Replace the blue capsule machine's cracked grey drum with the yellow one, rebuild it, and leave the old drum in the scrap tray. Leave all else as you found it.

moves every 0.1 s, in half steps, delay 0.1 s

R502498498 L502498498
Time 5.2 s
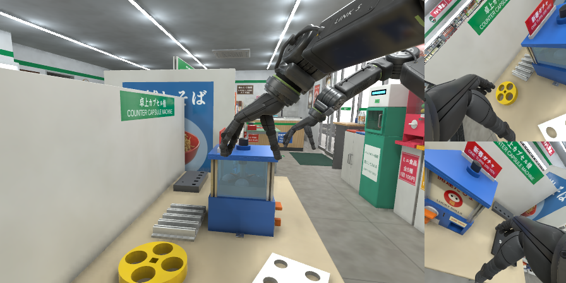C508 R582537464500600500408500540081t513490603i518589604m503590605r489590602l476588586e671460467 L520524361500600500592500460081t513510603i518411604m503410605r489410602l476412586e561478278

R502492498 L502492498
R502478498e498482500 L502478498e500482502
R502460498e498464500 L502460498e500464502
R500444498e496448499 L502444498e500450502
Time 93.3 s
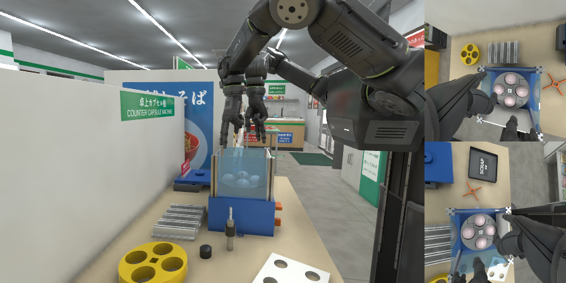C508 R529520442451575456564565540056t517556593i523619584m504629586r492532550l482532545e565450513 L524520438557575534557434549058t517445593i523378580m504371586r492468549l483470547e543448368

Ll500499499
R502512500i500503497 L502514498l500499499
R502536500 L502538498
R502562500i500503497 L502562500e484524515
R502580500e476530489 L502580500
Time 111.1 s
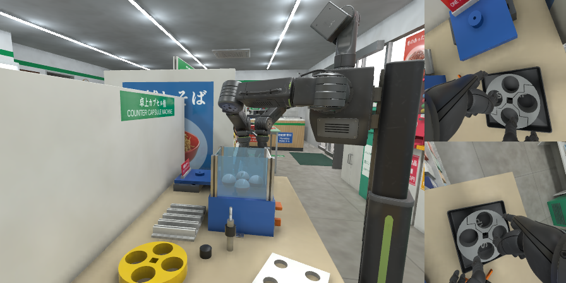C508 R552568529439575474573566517057t517556593i523621582m503631583r492532550l482532545e612485575 L546569527565575514570435529057t517446594i523380582m504371586r492468550l482469546e518491460

R447406453500510500500m500499501 L445404459500510498500e475438447
R447406453500510500500 L447404460500510498500e484426451
R449404454500510502500m500499502 L448404458500510498500e495410456
R449404454500510502500i500503497m500498503e459450464 L448406458500510498500e505404460
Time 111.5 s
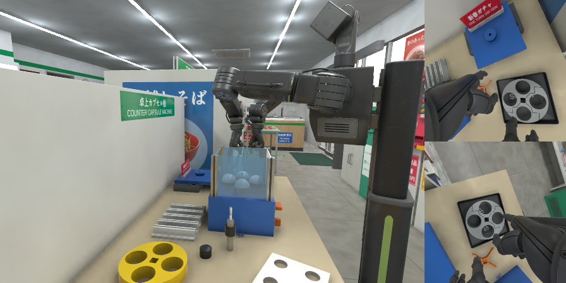C508 R543553522438575477574566513058t517556593i523621581m503631583r492532550l482532545e605477571 L537553521566574511571434524058t517446594i523380581m504371585r492468550l482469546e513480450

R449404454500510502500m500498502e459452462 L446406457500510500500e507414459
R446404455500508502500m500501499e458452458 L445404459500510500500e509424459
R446406455500508500500i500499501m500503496e461452454 L445404459498510500500e513430462
R446406455500508500500i500498503m500503497e463440447 L445406459498510500500e514436462
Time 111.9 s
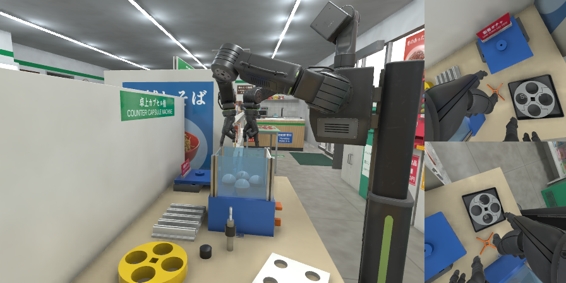C508 R534537515436574481574566509057t517556593i523623578m503629586r492532550l482532545e599469564 L528537514567574507572433520058t517446594i523380581m504371585r492468550l482469546e514464442

R450410458500510500500e465438443 L449410462498510500500e519442467
R459422462500508502500e475442445 L458420466500508500500e516452473
R468438470500506502500i500501499m500498502e484452453 L469438473500506500500e513468480
R482462482i500502498e490470469 L481462484
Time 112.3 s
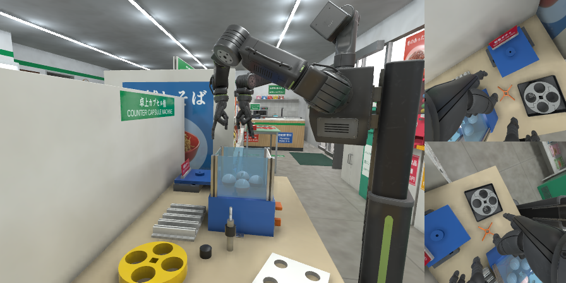C508 R525522508435575484575566505058t517556593i523621581m503631583r492532550l482532545e593458555 L519522507567574503573433516058t517446594i523380581m504371585r492468550l482469546e517453436

Rm500498502
Ri500501498
hold
hold
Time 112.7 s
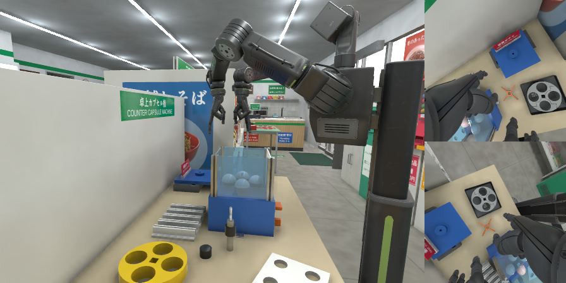C508 R523517505435574485575566504057t517556593i523622580m503629586r492532550l482532545e592454551 L516517505567574502573433515058t517446594i523380581m504371585r492468550l482469546e518451434

Ri500503497
hold
R502498500i500502498
R503500503i500498502
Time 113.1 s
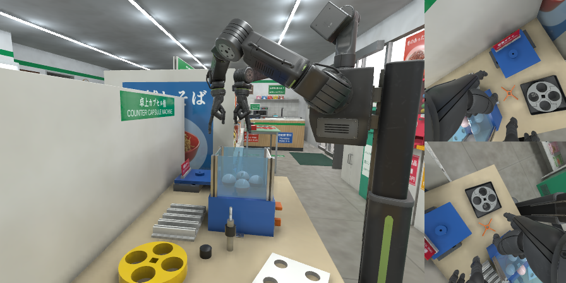C508 R523517505435574485575566504057t517556593i523623579m503629586r492532550l482532545e592454551 L516517505567574502573433515058t517446594i523380581m504371585r492468550l482469546e518451434

Ri500498502
R504500501i500501499
Ri500503497
hold
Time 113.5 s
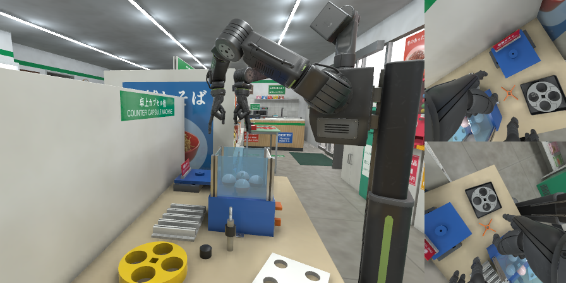C508 R523517506435574485575566504056t517556593i522620582m503629586r492532550l482532545e592454551 L516517505567574502573433515058t517446594i523380581m504371585r492468550l482469546e518451434

R502498498
Ri500499501
Ri500498502 B500503504
B500511515
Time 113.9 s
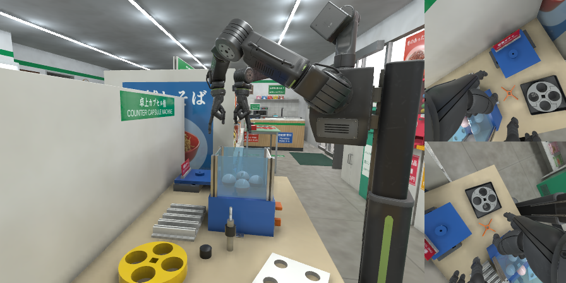C508 R523517506435574485575566504057t517556593i522622580m503629586r492532550l482532545e592454551 L516517505567574502573433516058t517446594i523380581m504371585r492468550l482469546e518451434

Ri500499501 B499523530
B499535545
B498544557
B497551566
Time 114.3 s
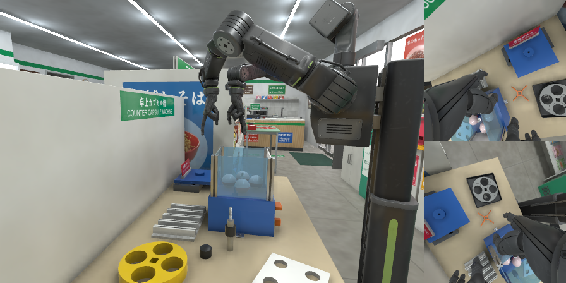C508 R513517487436574478574567511056t517556593i522620581m503629586r492532550l482532545e580454541 L506517486567574508571433523058t517446594i523380581m504371585r492468550l482469546e515451418

B496556573
B496558576
B496557575
B496554572
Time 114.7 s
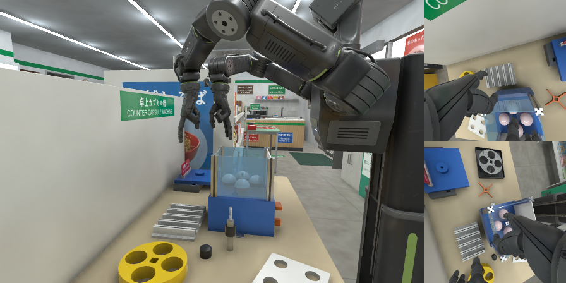C508 R496517442442574466570566526056t517556593i522620581m503629586r492532550l482532545e552454511 L490517439564574522565433537058t517446594i523380581m504371585r492468550l482469546e513451377

B497549565
B498542555
B498533542
B499522528
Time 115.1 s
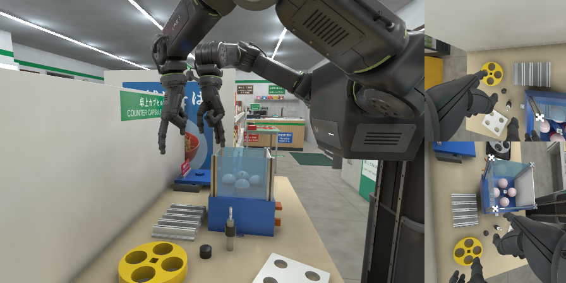C508 R490517401449575457564566539056t517556593i522620581m503629586r492532550l482532545e532454477 L485517397559574534557433547058t517446594i523380581m504371585r492468550l482469546e519451339

B500509513
hold
hold
hold
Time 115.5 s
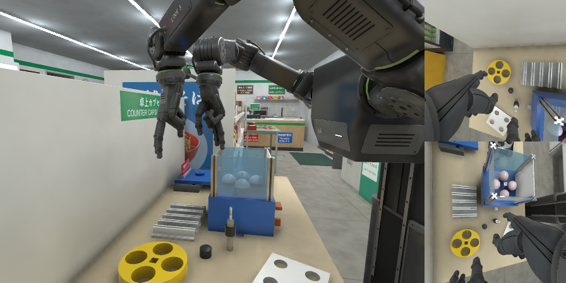C508 R490517394451574454563566540056t517556593i522620581m503629586r492532550l482532545e528454468 L485517390557574535555433550058t517446594i523380581m504371585r492468550l482469546e522451329

hold
hold
hold
hold
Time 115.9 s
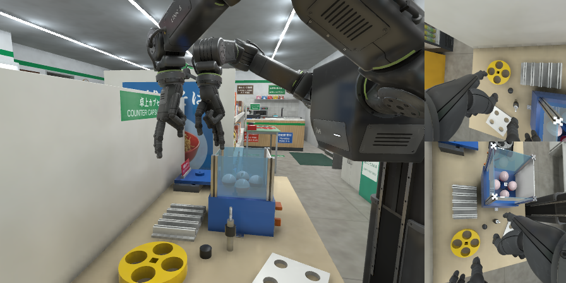C508 R490517394451574455563566541056t517556593i522620581m503629586r492532550l482532545e527454468 L485517389557574536555433550058t517446594i523380581m504371585r492468550l482469546e522451329

hold
hold
hold
hold
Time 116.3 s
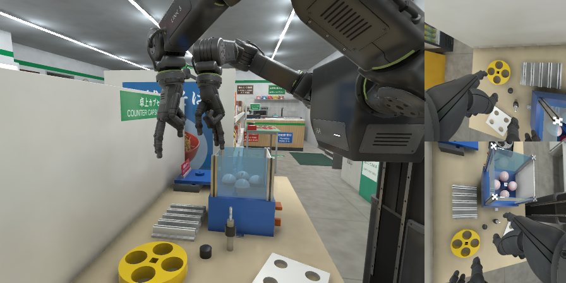C508 R490517394451574454563566540056t517556593i522620581m503629586r492532550l482532545e527454468 L485517390557574535555433550058t517446594i523380581m504371585r492468550l482469546e522451329

hold
R490520488500502500500 L490520488500502500500
R475542474 L477542476
R460566460500504500500 L459566462500504500500
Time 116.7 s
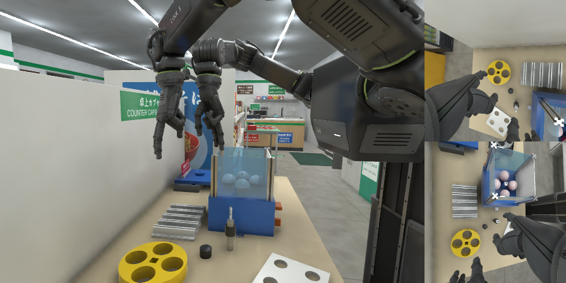C508 R489518393451574455563566540056t517556593i522620581m503629586r492532550l482532545e527455468 L484518389558574535556433549058t517446594i523380581m504371585r492468550l482469546e521451329

R451578452500504500500e465552437 L451580454500504500500
R448586448500506500500e467556429 L448586450500506500500
R448588448500506502500e469562426 L448588450500506502500
R450588448500506502500e474568425 L450588450500506502500
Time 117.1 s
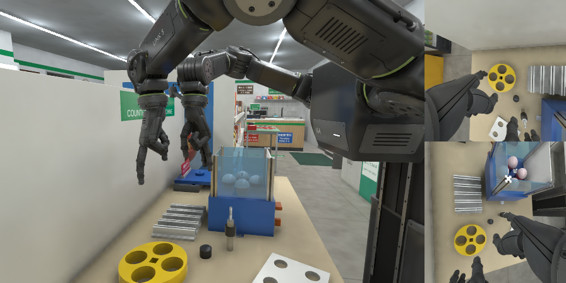C508 R481532385450575456565566539056t517556593i522620581m503629586r492532550l482532545e522463458 L475532381559573534556433548058t517446594i523380581m504371585r492468550l482469546e517460328

R452590450500506502500e477584429 L451590452500506502500
R457594456500506502500e480604442 L458594458500506502500
R465602466500506502500e485622458 L466602468500506502500
R480608479500506502500 L478608481500506502500
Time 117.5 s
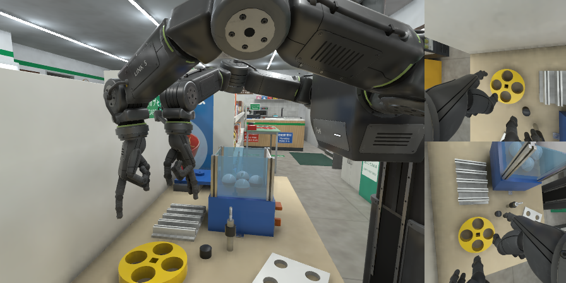C508 R472547376448575458566566537056t517556593i522620581m503629586r492532550l482532545e517476446 L467547373560573532558433545058t517446594i523380581m504371585r492468550l482469546e513471328

R492610490500506502500 L490610492
R498596498500506502500e504610491 L498596500500504502500
R502576500e508600500 L504576501500504502500
R503548503 L503546503e496540509
